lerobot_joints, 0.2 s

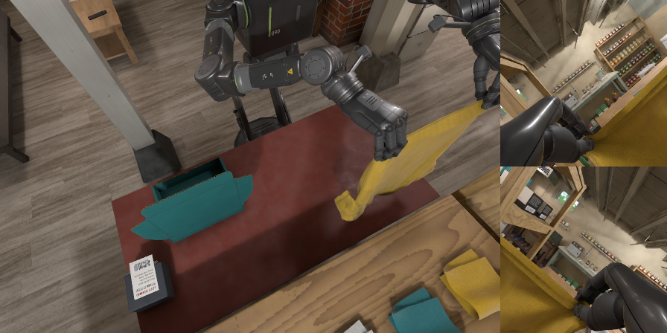R joints 94 28 -63 69 53 -53 28, 717 -134 479, 53 15 -83, 80 22 55, 0, tips 16 41 124, 23 52 126, 7 51 127, -13 47 121, -28 49 110. L joints 103 31 -80 69 62 -45 33, 717 138 478, 53 -15 -84, -80 23 -55, 0, tips 16 -40 125, 22 -54 127, 5 -50 126, -13 -47 122, -28 -49 109. Torso joints 339. Base. Camera 852 -498 932, -45 17 -88, 44 90 -5
{"right_j1.pos": 94.4, "right_j2.pos": 27.7, "right_j3.pos": -63.3, "right_j4.pos": 69.0, "right_j5.pos": 52.6, "right_j6.pos": -52.7, "right_j7.pos": 27.9, "right_grip.pos": 0, "right_thumb_x.pos": 15.6, "right_thumb_y.pos": 41.1, "right_thumb_z.pos": 124.5, "right_index_x.pos": 23.0, "right_index_y.pos": 52.0, "right_index_z.pos": 125.9, "right_middle_x.pos": 6.8, "right_middle_y.pos": 50.7, "right_middle_z.pos": 127.3, "right_ring_x.pos": -12.6, "right_ring_y.pos": 47.0, "right_ring_z.pos": 121.5, "right_little_x.pos": -27.6, "right_little_y.pos": 48.9, "right_little_z.pos": 109.6, "left_j1.pos": 103.3, "left_j2.pos": 30.7, "left_j3.pos": -80.4, "left_j4.pos": 68.7, "left_j5.pos": 62.0, "left_j6.pos": -44.8, "left_j7.pos": 33.0, "left_grip.pos": 0, "left_thumb_x.pos": 16.2, "left_thumb_y.pos": -39.9, "left_thumb_z.pos": 125.3, "left_index_x.pos": 21.6, "left_index_y.pos": -53.7, "left_index_z.pos": 126.6, "left_middle_x.pos": 5.0, "left_middle_y.pos": -50.2, "left_middle_z.pos": 125.9, "left_ring_x.pos": -12.7, "left_ring_y.pos": -47.0, "left_ring_z.pos": 121.7, "left_little_x.pos": -27.8, "left_little_y.pos": -48.6, "left_little_z.pos": 109.4, "t1.pos": 339.4, "forward.pos": 0.0, "left.pos": 0.0, "turn_left.pos": 0.0}

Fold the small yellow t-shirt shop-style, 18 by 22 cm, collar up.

{"right_j1.pos": 95.6, "right_j2.pos": 24.8, "right_j3.pos": -62.9, "right_j4.pos": 62.6, "right_j5.pos": 52.9, "right_j6.pos": -50.2, "right_j7.pos": 25.0, "right_grip.pos": 0, "right_thumb_x.pos": 19.8, "right_thumb_y.pos": 76.3, "right_thumb_z.pos": 105.4, "right_index_x.pos": 19.0, "right_index_y.pos": 32.9, "right_index_z.pos": 116.5, "right_middle_x.pos": 4.8, "right_middle_y.pos": 36.8, "right_middle_z.pos": 119.6, "right_ring_x.pos": -12.6, "right_ring_y.pos": 47.3, "right_ring_z.pos": 121.6, "right_little_x.pos": -27.5, "right_little_y.pos": 49.3, "right_little_z.pos": 109.5, "left_j1.pos": 103.7, "left_j2.pos": 27.5, "left_j3.pos": -79.6, "left_j4.pos": 62.2, "left_j5.pos": 63.0, "left_j6.pos": -43.2, "left_j7.pos": 29.7, "left_grip.pos": 0, "left_thumb_x.pos": 19.6, "left_thumb_y.pos": -78.1, "left_thumb_z.pos": 104.9, "left_index_x.pos": 18.9, "left_index_y.pos": -31.1, "left_index_z.pos": 116.1, "left_middle_x.pos": 4.9, "left_middle_y.pos": -39.0, "left_middle_z.pos": 120.1, "left_ring_x.pos": -12.7, "left_ring_y.pos": -47.2, "left_ring_z.pos": 121.7, "left_little_x.pos": -27.7, "left_little_y.pos": -48.6, "left_little_z.pos": 109.4, "t1.pos": 339.4, "forward.pos": 0.0, "left.pos": 0.1, "turn_left.pos": 0.0}
